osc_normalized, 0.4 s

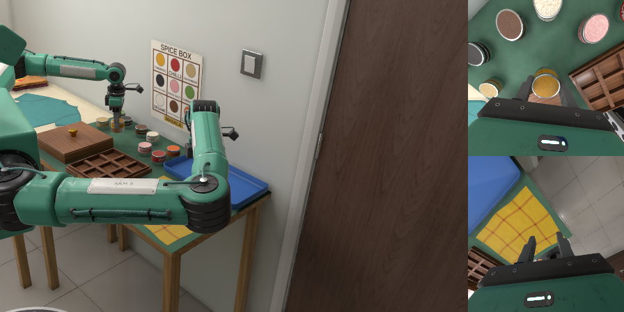R 567 -199 178, -1 0 -100, -27 -96 1, 44. L 576 437 102, 0 0 -100, -49 -87 0, 53. Camera -32 -1078 814, 56 69 -46, 80 -59 10

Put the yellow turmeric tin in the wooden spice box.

[0.001, 0.001, 0.000, 0.000, 0.000, 0.000, 0.21, -0.305, -0.485, -0.014, 0.000, 0.000, 0.000, 0.22]
